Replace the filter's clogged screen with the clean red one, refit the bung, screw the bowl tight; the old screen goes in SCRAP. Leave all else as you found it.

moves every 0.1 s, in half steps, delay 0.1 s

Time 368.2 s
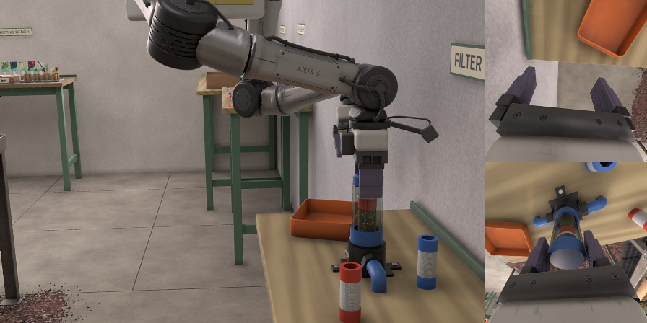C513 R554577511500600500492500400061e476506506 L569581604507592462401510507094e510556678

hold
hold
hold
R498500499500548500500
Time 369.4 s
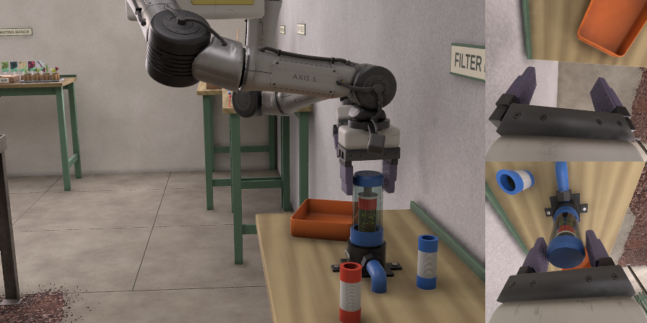C513 R554577511500600500400500500062e474513509 L569581604507592462401510508094e510556678

R500500500500610500500
R500500500500610500500
R500500500500610500500
R500500500500610500500
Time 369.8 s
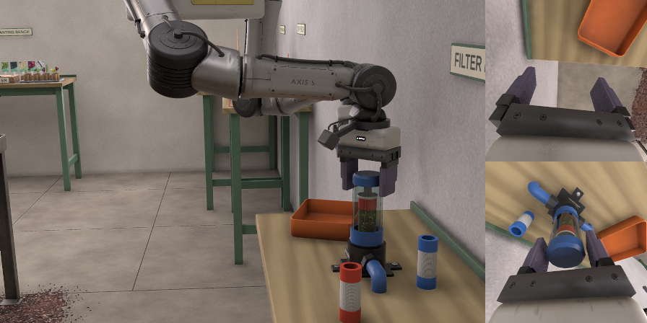C513 R554577511500600500433500574062e473518513 L569581604507592462401510508094e510556678

R500502500500610500500
R500500500500612500500
R500500500500612500500e500520518
R500500500500610500500
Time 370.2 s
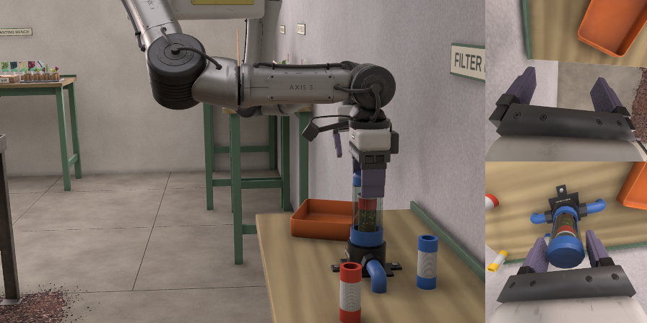C513 R554577511500600500510500599062e473524517 L569581604507592462401510508094e510556678

R500500500500610500500
R500502500500610500500
R500500500500610500500
R500500500500610500500
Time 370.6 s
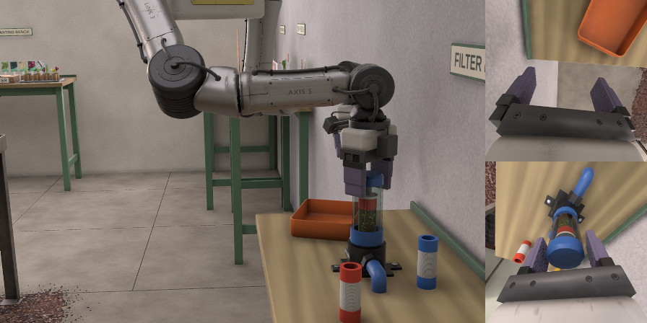C513 R554577511500600500580500560062e473529522 L569581604507592462401510508094e510556678

R500500500500610500500e505522528
R500500500500610500500
R500500500500602500500
R500500500500564500500
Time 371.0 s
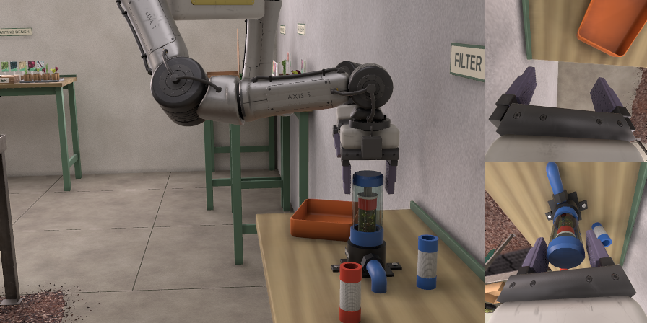C513 R554577511500600500598500481062e474534529 L569581604507592462401510508094e510556678

R500500500500522500500
hold
R500500500500500500478
hold
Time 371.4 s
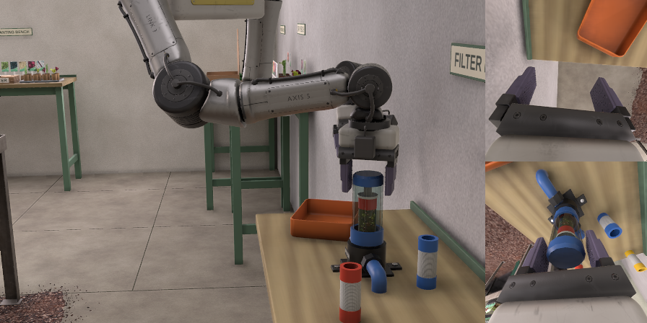C513 R554577511500600500593500463062e475536532 L569581604507592462401510508094e510556678

hold
hold
hold
hold
hold
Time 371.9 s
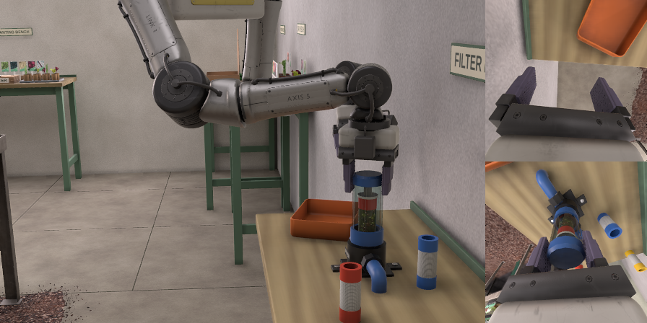C513 R554577511500600500593500463052e475536532 L569581604507592462401510508094e510556678

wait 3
R500500500500456500500
R502500501500412500500
R502500501500398500500
R502500501500398500500e493474465
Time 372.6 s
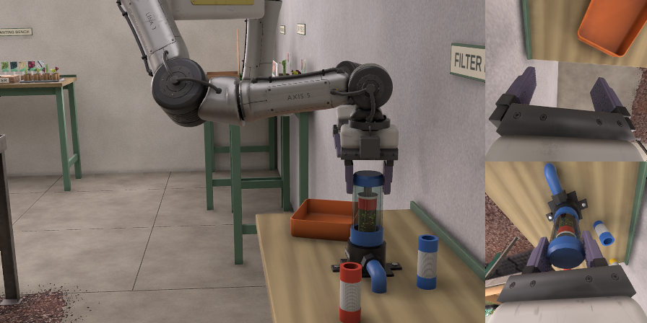C513 R554577511500600500600500504052e474533527 L569581604507592461401510508094e510556678

R502500501500396500500
R502500501498396499500
R502500501498396499500
R502500501500398500500
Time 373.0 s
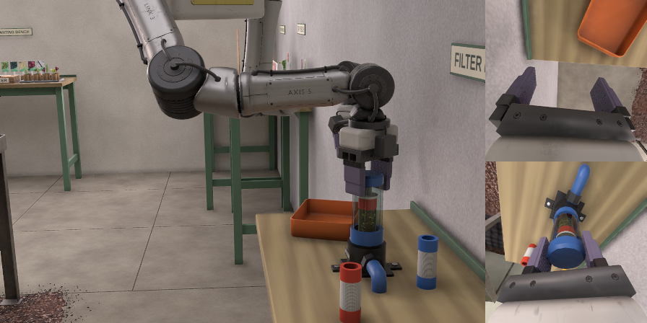C513 R554577511500600500575500566052e473529522 L569581604507592461401510508094e510556678

R502500501500398500500
R502500501500396500500
R502500501500396500500
R502500501501396498500
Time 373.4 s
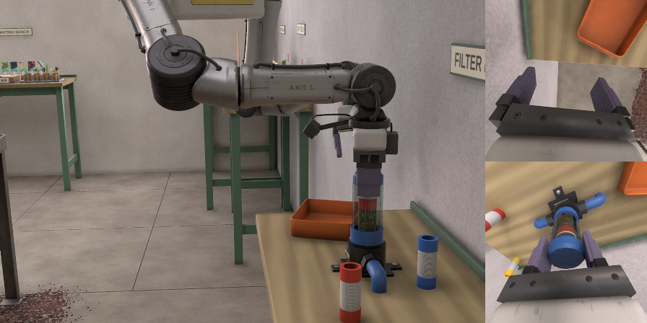C513 R554577511500600500507500600052e473524517 L569581604507592461401510508094e510556678

R502500501501396498500
R502500501501396498500e502472478
R502500501501398498500
R503500503501398498500
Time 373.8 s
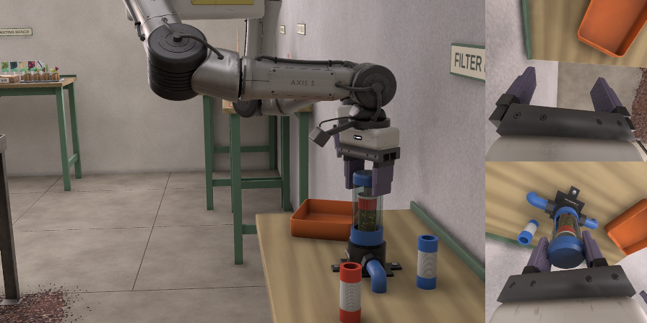C513 R554577511500600500435500576052e473518513 L569581604507592461401510507094e510556678

R503500503501396498500
R500500503501396498500
R500500503500396500500
R500500503500396500500
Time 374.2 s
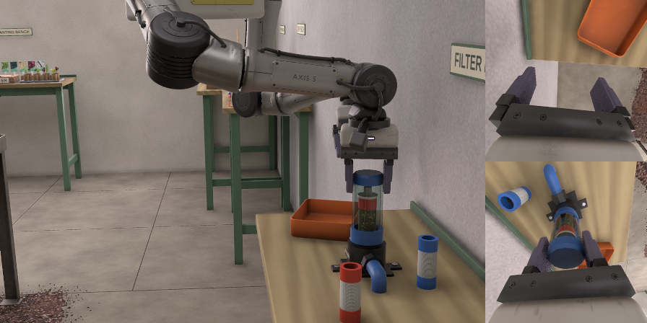C513 R554577511500600499400500498052e474513509 L569581604507592461401510507094e510556678

R500500503502398501500
R500500503502398501500
R500500503502396501500
R500500503502396501500
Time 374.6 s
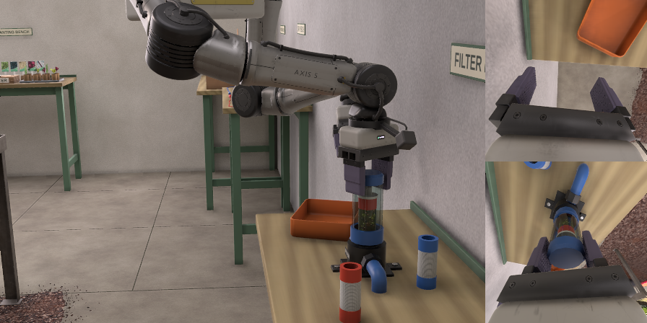C513 R554577511500600500423500436052e475510508 L569581604507592461401510507094e510556678

R500500503502396501500
R500500503502404501510
R500500503500440500500
R500500503500478500500
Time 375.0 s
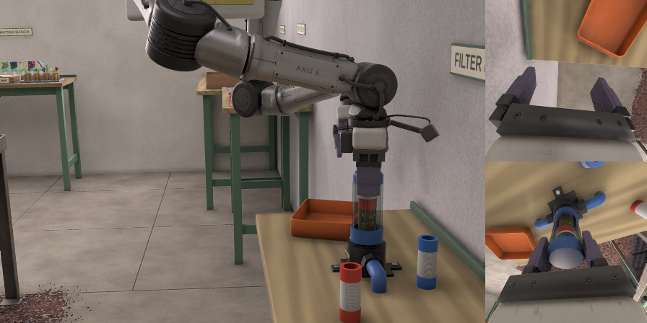C513 R554577511500600500489500401052e476507506 L569581604507592461401510507094e510556678

hold
hold
hold
hold
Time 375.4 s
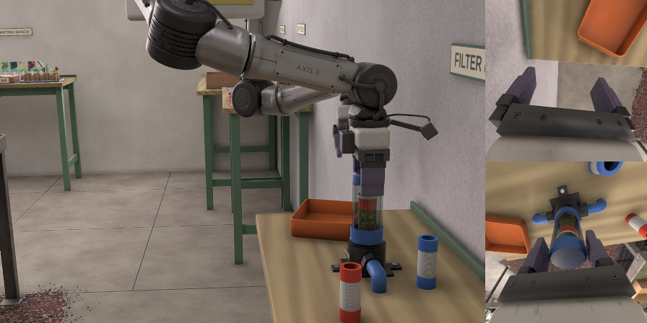C513 R554577512501600500499500400062e476506506 L569581604507592462401510507094e510556678

hold
hold
R498500499500546500500e500502500
R498500499500592500500
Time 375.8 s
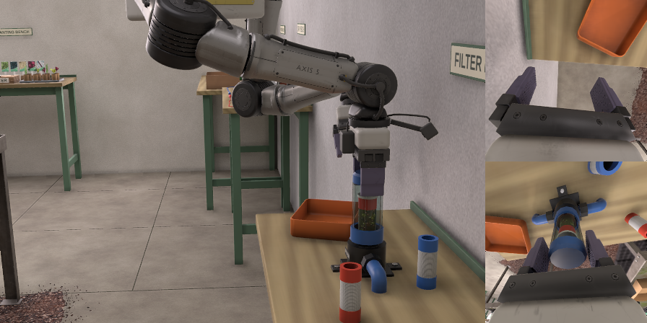C513 R554577511500600500494500400062e476506506 L569581604507592462401510507094e510556678

R500500500502610501500
R502500501502610501500
R501500498500610500500
R500500500500612500500
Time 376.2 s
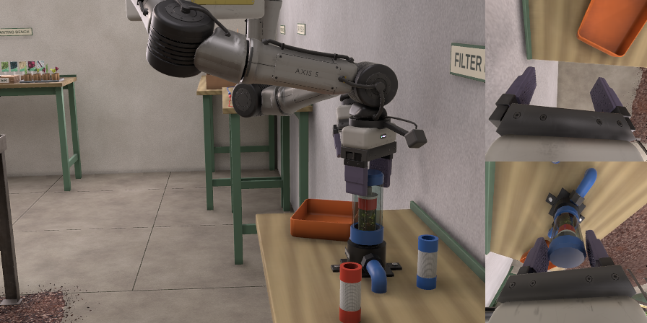C513 R554576511500600500423500436062e475509507 L569580604507592462401510507094e510556678

R500500500499610502500
R502500501499610502500
R502500501500610500500e497516510
R500502500500612500500
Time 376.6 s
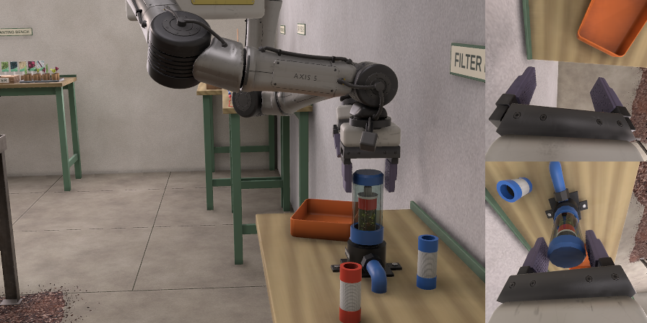C513 R554576511500600500401500514062e474514510 L569580604507592462401510507094e510556678

R498502499500610500500
R500500500500610500500
R500500500500610500500
R500500500500610500500
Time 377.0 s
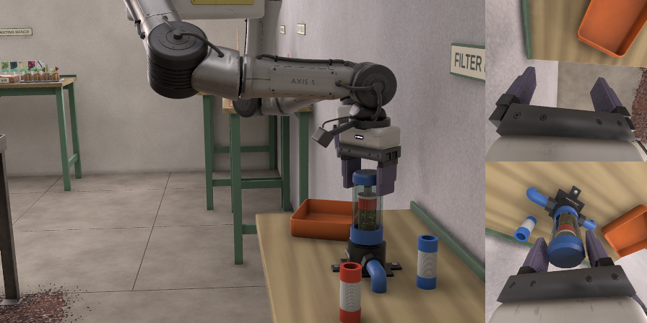C513 R554577511500600500444500583062e473518513 L569581604507592462401510508094e510556678

R499500502500612500500
R500500500500610500500
R500500500499610502500e501518517
R500500500499610502500
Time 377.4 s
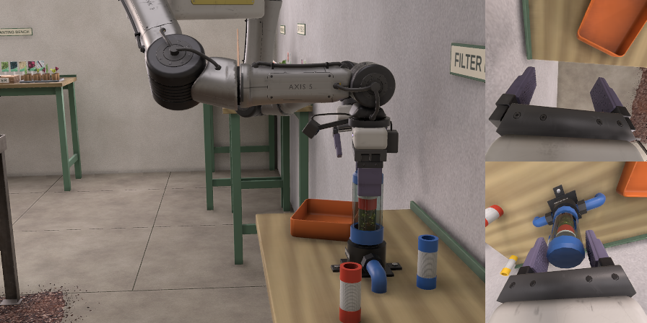C513 R554577511500600500524500597062e472524517 L569581604507592462401510508094e510556678

R500500500500610500500
R500502500500610500500
R502500501500610500500
R500500500500612500500
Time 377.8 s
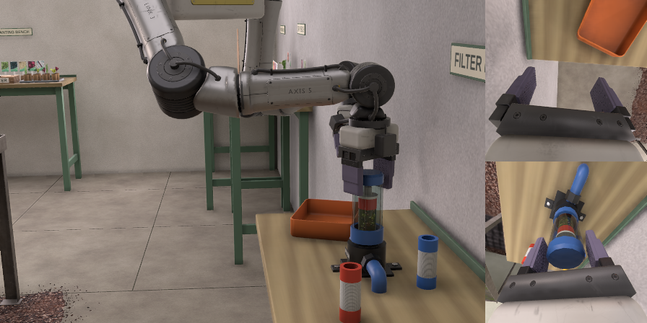C513 R554577511500600500588500548062e473529522 L569581604507592462401510507094e510556678

R500500500500610500500
R500500500500602500500
R500500500500564500500
R500500500500522500500
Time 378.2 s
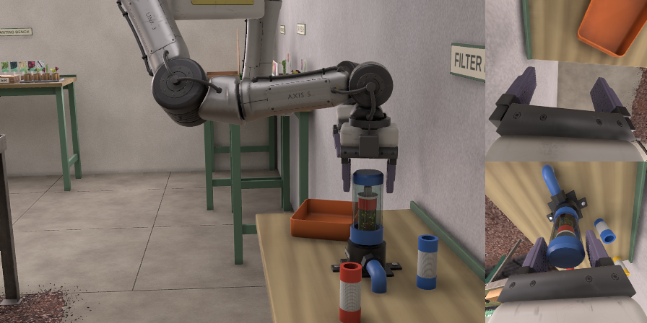C513 R554577511500600501596500473062e474534530 L569580604507592462401510508094e510556678

hold
R500500500500500500478
hold
hold
hold
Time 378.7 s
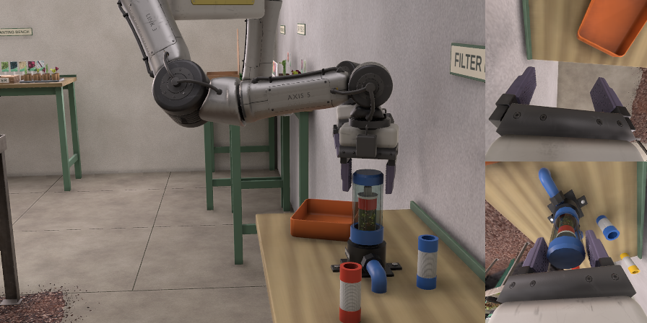C513 R554577511500600501595500469062e475535531 L569581604507592462401510508094e510556678

hold
hold
hold
hold
R500498500498456499500e494486479
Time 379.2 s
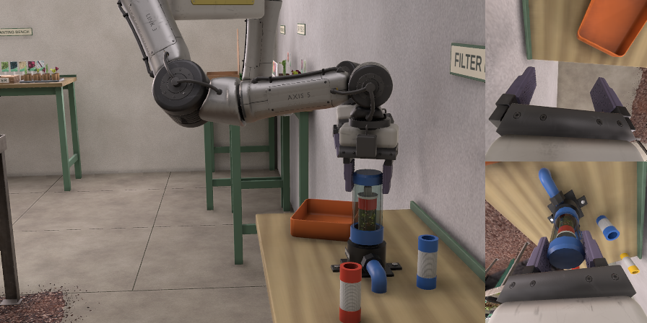C513 R554577511500600501595500469052e475535531 L569581604507592462401510508094e510556678

R500498500498414499500
R500498500498400499500
R501498498498398499500
R503498500498398499500
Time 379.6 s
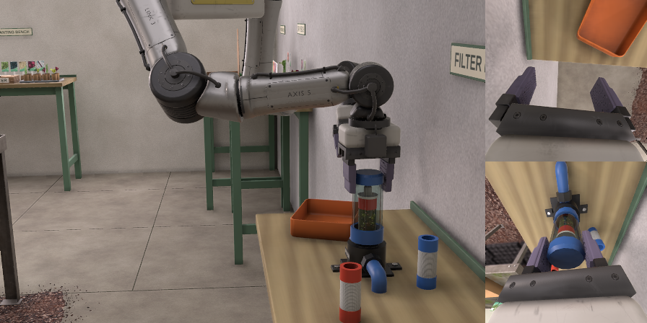C513 R554577511500600501596500528052e473530524 L569581604507592461401510508094e510556678

R503498500498398499500
R503498500498398499500
R503498500500398497500
R503498500500398497500
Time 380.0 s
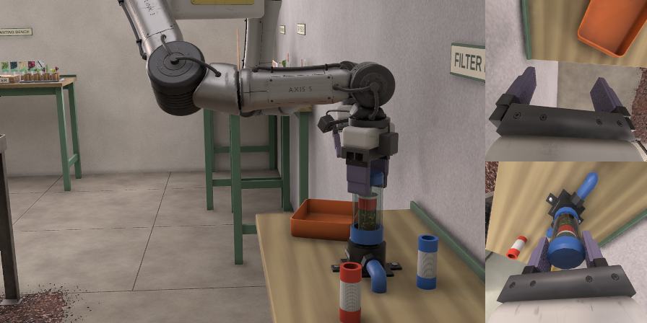C513 R554576511499600500557500582052e473527520 L569581604507592461401510508094e510556678

R503498500501396498500
R503498503501398498500e501474474
R503498503501398498500
R503498503501398498500
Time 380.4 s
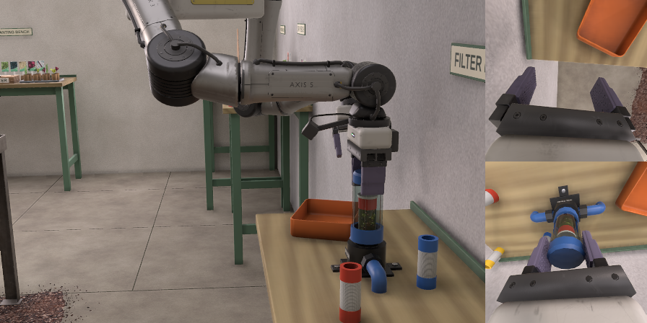C513 R554576511499600500484500599052e473521515 L569581604507592461401510508094e510556678

R503498503501398498500
R503498503501398498500
R503498503503398500500
R502498504503396500500
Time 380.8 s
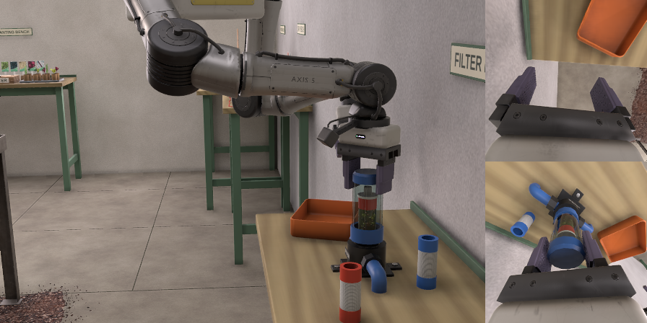C513 R554576511500600499420500560052e473517511 L569581604507592461401510507094e510556678

R502498504503396500500
R502498504502398501500
R502498504502398501500
R500498503502398501500
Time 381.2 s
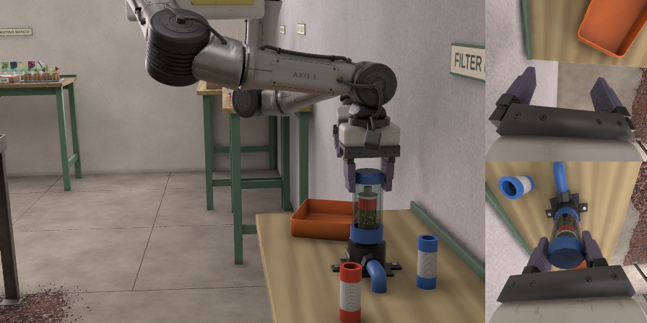C513 R554576511500600499403500477052e474512508 L569581604507592461401510507094e510556678

R500498503502398501500
R500498503502398501500e509476489
R500498503502398501500
R500498503502398501500
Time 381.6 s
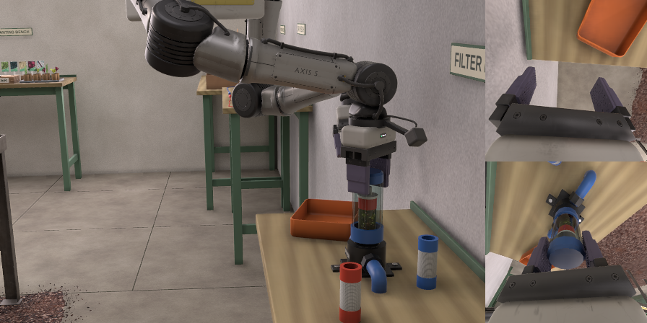C513 R554576511501600500438500421052e475508507 L569580604507592461401510507094e510556678

R500498503502404501510
R500498503499440502500
hold
hold
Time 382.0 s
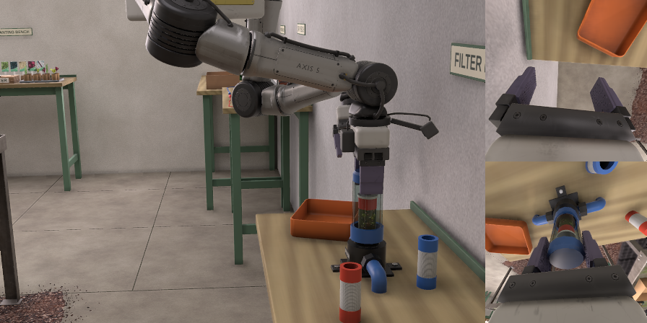C513 R554576511501600500497500400052e476505505 L569581604507592461401510507094e510556678

R498500499499500502500
hold
hold
R500500500
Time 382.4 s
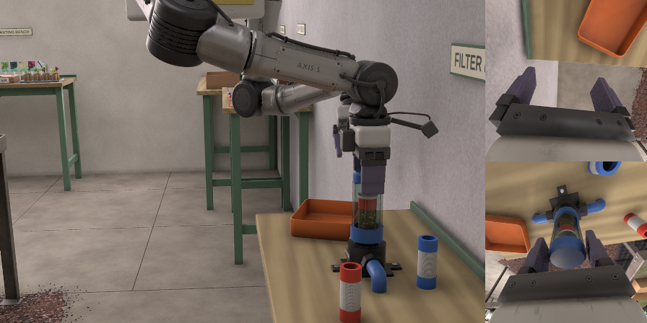C513 R554576511500600500499500400062e476505505 L569581604507592461401510507094e510556678

hold
hold
R500500500500542500500
R500500500500586500500
R500500500500602500500
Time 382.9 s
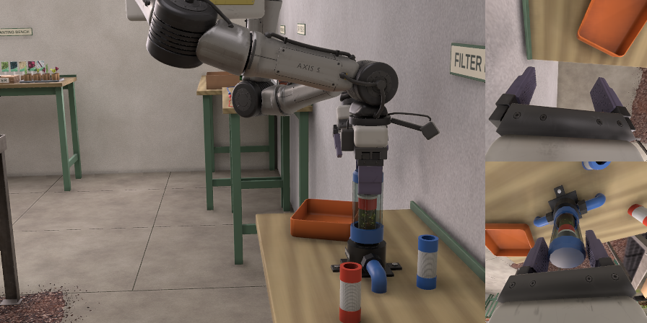C513 R554576511500600500477500403062e476506506 L569581604507592461401510508094e510556678

R500500500501600498500
R500500500500600500500
R500502500500602500500e498512506
R500500500500602500500
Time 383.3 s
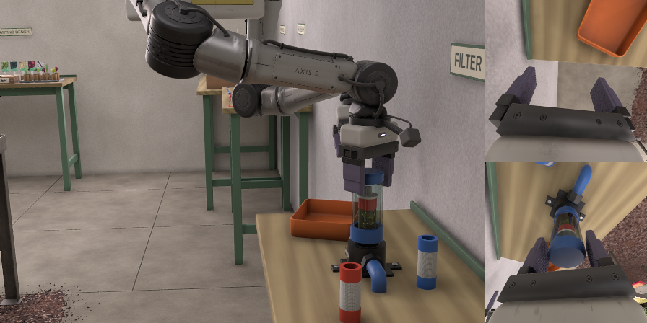C513 R554576511500600500416500445062e475510507 L569581604507592462401510508094e510556678

R500500500500600500500
R499500502500602500500
R500500500500602500500
R500500500500602500500
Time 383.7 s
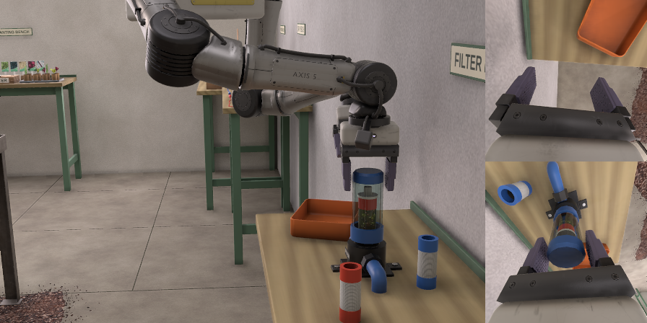C513 R554576511500600500402500519062e474513509 L569581604507592462401510508094e510556678

R500500500500600500500
R502500501500602500500
R500500500500602500500
R500502500500602500500
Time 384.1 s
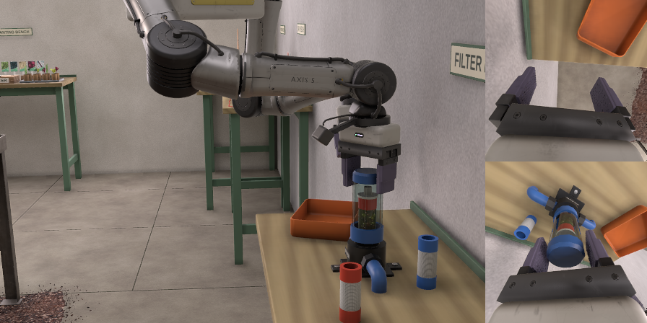C513 R554576511500600500442500582062e473518512 L569581604507592462401510508094e510556678

R500502500500600500500
R500500500500600500500e501516514
R500500500500602500500
R500498500500602500500
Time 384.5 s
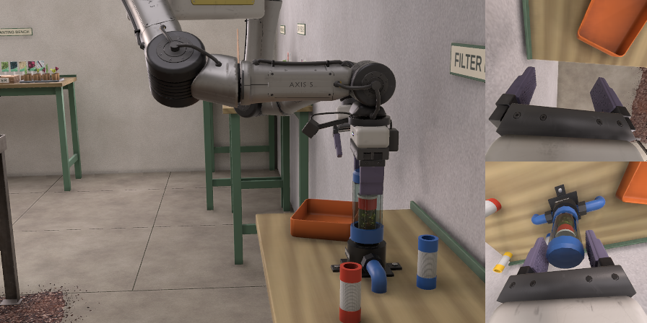C513 R554576511500600500515500599062e472523516 L569580604507592462401510507094e510556678

R499500502502600501500
R500500500500600500500
R501502498500602500500
R502500501500602500500
